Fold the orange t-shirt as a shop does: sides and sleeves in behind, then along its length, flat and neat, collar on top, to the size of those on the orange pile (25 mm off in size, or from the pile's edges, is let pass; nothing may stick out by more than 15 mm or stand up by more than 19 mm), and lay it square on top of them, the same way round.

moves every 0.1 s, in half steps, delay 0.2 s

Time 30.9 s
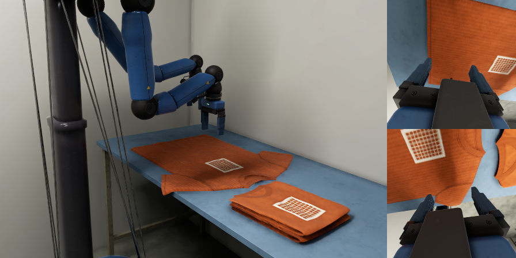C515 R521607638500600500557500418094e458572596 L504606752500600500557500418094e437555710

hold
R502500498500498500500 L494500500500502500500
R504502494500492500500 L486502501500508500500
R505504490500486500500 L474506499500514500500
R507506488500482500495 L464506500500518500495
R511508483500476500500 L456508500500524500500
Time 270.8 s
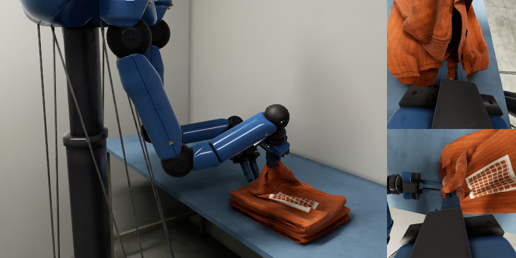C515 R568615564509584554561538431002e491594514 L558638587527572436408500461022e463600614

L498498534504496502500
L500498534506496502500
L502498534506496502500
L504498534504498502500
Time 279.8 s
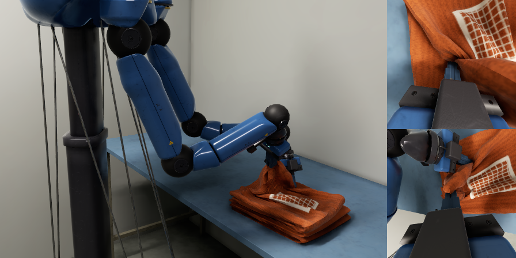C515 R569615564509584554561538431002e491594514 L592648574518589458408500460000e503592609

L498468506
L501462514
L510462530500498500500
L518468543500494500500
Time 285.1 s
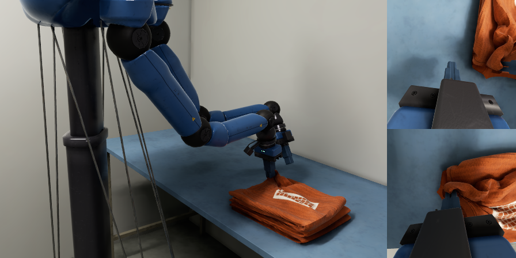C515 R577641601519598511565496424002e504579544 L601636627531586461422500438000e506589627

R500508504494500498500 L496502506
hold
R500500502
hold
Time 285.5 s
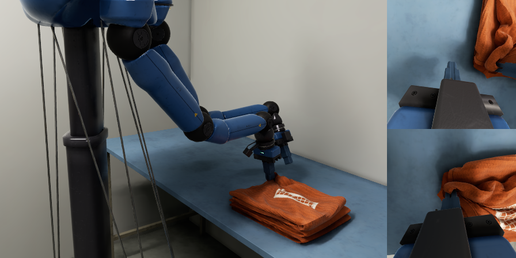C515 R577643602520598506565491425002e505577546 L600637628532586461423500437000e505590627

hold
hold
L500498500
hold
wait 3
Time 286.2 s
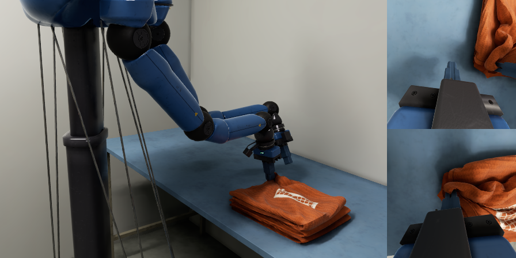C515 R577643602520598506565491425002e505577547 L600637628532586461423500437000e505590627

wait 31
R502502504
R506504508
R509508512
R509510514500498500510
R501512512
R495512512502500500529
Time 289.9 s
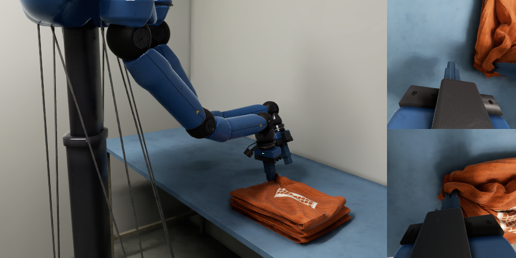C515 R578645604520598506565491425002e508573549 L600637628532586461423500437000e505590627

R489502511
R488486509502500500528
R492476502504500502500
R494470494506500502500
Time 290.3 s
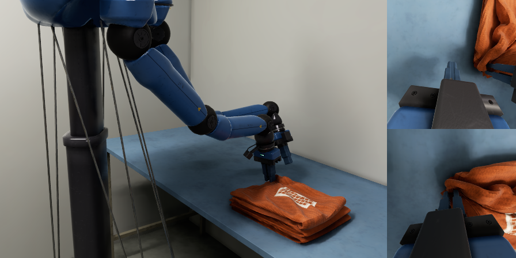C515 R577646607520598507566492425026e507573550 L600637628532586461423500437000e505590627

R496468492506500502500
R495468490504500502507
R495468486502500502500
R495474482502500502504
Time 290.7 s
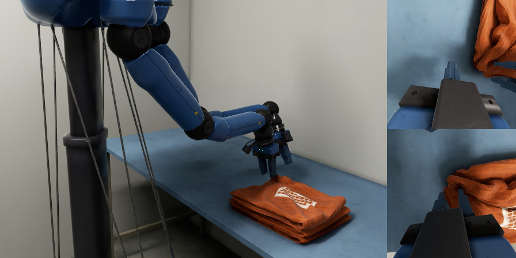C515 R576639606519598511566496425039e505577546 L600637628532586461423500437000e506590627

R497476478
R497480474500500502503
R497482472
R496482470500500500503
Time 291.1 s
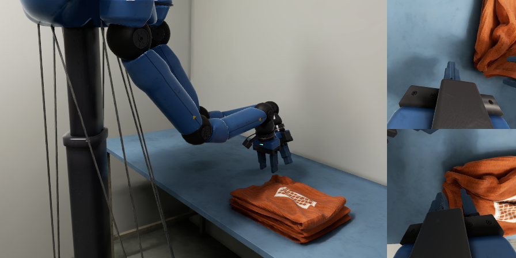C515 R575633602518598512566497425047e503580543 L600637628532586461423500437000e506590627

R496482470
R498482470500500500503
R498484470
R499484472
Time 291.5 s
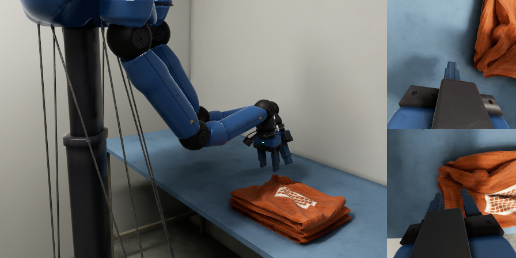C515 R574629595517598512566498425053e501583539 L600637628532586461423500437000e506590627

R496484470500500502500
R496484470500500502504
R498484470
R498484470
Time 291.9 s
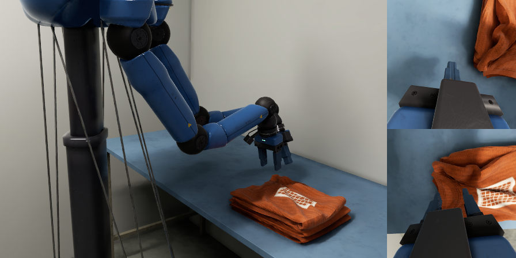C515 R574626588517598513566498425057e500585535 L600637628532586461423500437000e506590627

R498484470
R498484470502500500504
R498484470
R496484470
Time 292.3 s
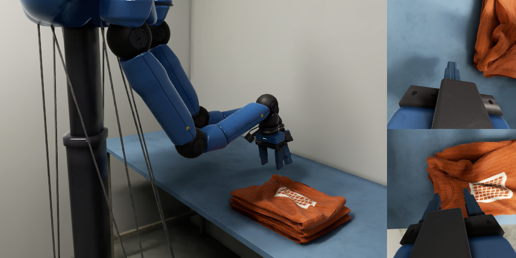C515 R573622582517598513566499425061e499587532 L600637628532586461423500437000e506590627

R496484470
R498484470500500500504
R498484470
R498486470
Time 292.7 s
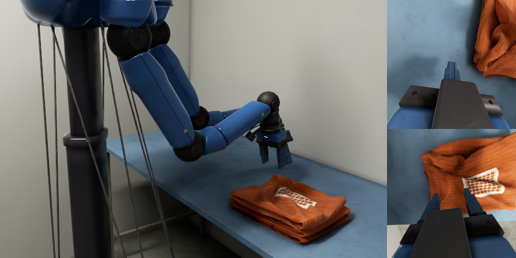C515 R573618575517598514566499425065e498588529 L600637628532586461423500437000e506590627

R496486470500500502500
R496484470500500502503
R498484468
R498484470
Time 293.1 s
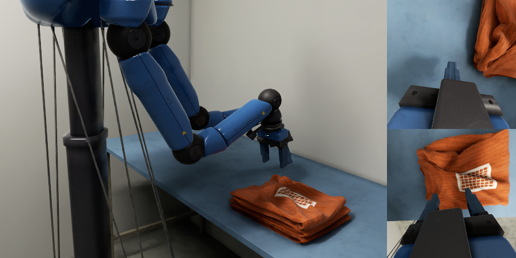C515 R573615568516598514566500425068e498589526 L600637628532586461423500437000e506590627

R499486474
R499488478
R497492484
R497494488500500500503
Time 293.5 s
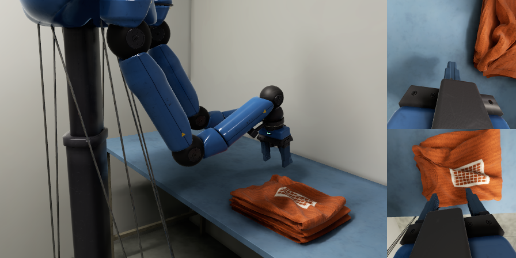C515 R572612562516598514566500425068e498590524 L600637628532586461423500437000e506590627

R500496494
hold
hold
hold
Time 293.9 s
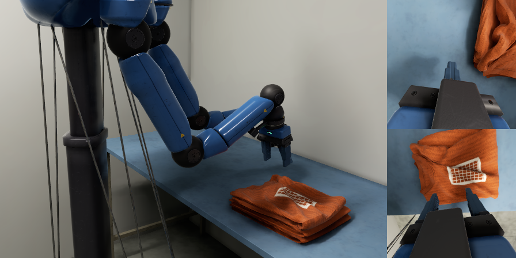C515 R572611560516598514566500425068e498590523 L600637628532586461423500437000e505590627

hold
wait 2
R496506500 L502498494500502500510
R492514498500500500503 L503494490500502500508
R486522499 L503492484502502500500
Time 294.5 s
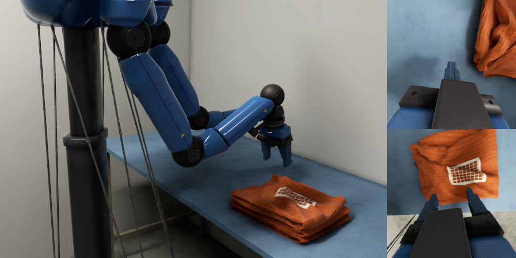C515 R572611560516598514566500425071e497590523 L601637627532586461422500437000e506589627

R482528499498500502505 L505490478502504502512
R478536499 L507488472502506502500
R476542499500500500504 L508486470502508502509
R474544497500500502500 L510486465502508502500
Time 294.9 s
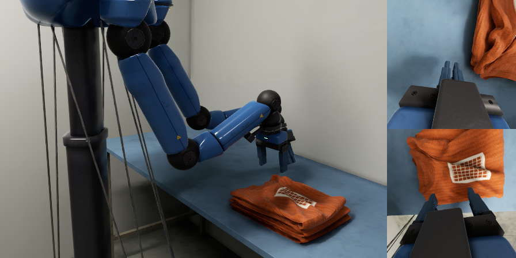C515 R568618560515598513566500425076e493592522 L602635623530587461420500439006e507589625

R476544499498502502503 L510486461502508502514
R478544501 L510486457502508502500
R478546501498500502500 L510488457502510502507
R482544501 L512490455504510502500
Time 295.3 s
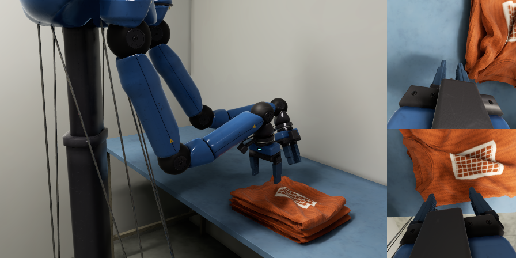C515 R563628560514598512566500424083e486595519 L604632614526588461417500445027e511587623

R484540503498500502500 L512492451504508502505
R486538505 L510494451504506504500
R488536505498500502503 L510494453504506504506
R488534503 L510496453506506502500
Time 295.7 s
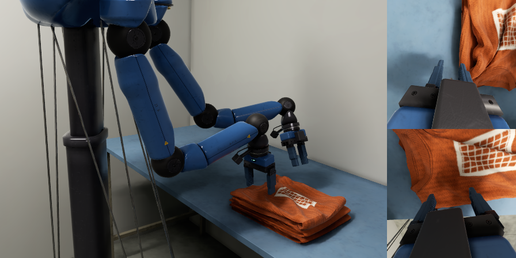C515 R559637560512599511566500425083e482596518 L607630604522590462413500450039e515585619

R490530505 L508498454506506502504
R492524504500500502500 L508496458504506502500
R496518502498500502500 L506498464504504502500
R498512502498500500497 L505498474502504502500
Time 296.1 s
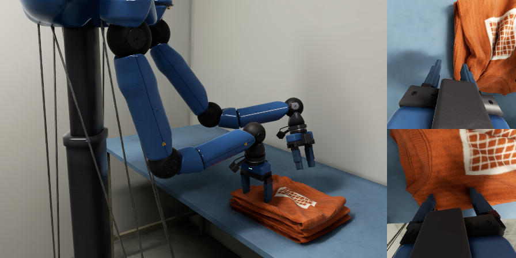C515 R557644561511599510566500425086e481596518 L609629594518592465411500454049e518583614

R498508502 L503498482
R498504500500500500509 L501500490
R498502500
hold
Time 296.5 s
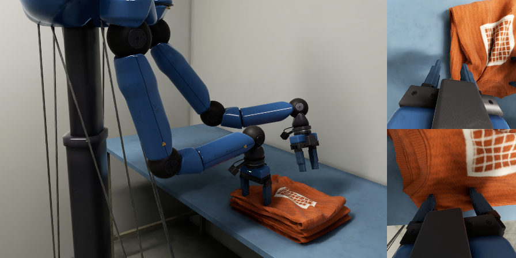C515 R557646561511599509566500425083e481597518 L610629589517593466410500456049e520582612

hold
hold
hold
L498498500502500500500
hold
